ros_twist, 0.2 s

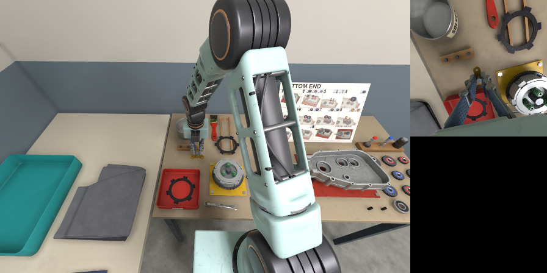R 463 182 83, 0 0 -100, 0 -100 0, 15. Base. Camera -3 137 752, 63 1 -77, 2 -100 0

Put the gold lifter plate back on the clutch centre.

twist: {linear: {x: -0.083, y: -0.126, z: 0.157}, angular: {x: 0.00, y: 0.00, z: 0.00}}
gripper: {position: 0.009}
cmd_vel: {linear: {x: 0.000, y: 0.000}, angular: {z: 0.00}}
